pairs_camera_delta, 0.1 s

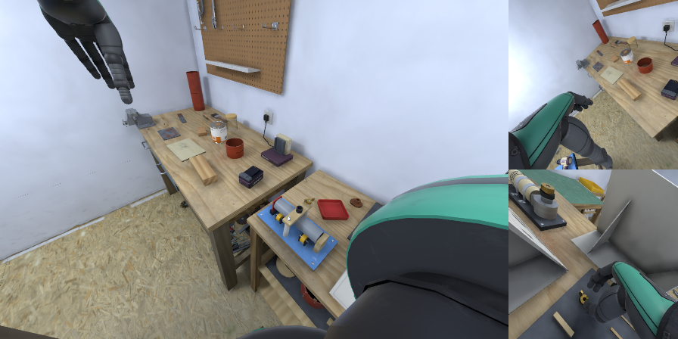R 627 331 500, 11 82 56, -53 53 -67, 24, tips 15 27 124, 24 66 125, 6 66 125, -10 40 66, -21 39 59. L -241 -152 319, -1 78 62, 50 54 -68, 96, tips 15 12 123, 21 -106 124, 4 -106 125, -13 -107 122, -28 -104 102. Base. Head -30 38. Camera 625, 1 -78 -62

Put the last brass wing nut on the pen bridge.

R: position x=+0 y=+14 z=+11 rotation rx=+0.0 ry=+2.0 rz=+1.6 grip=+1 thumb thumb_x=+0 thumb_y=+0 thumb_z=+0 middle middle_x=+0 middle_y=+0 middle_z=+0 little little_x=+0 little_y=+0 little_z=+0 | L: position x=+0 y=+0 z=+0
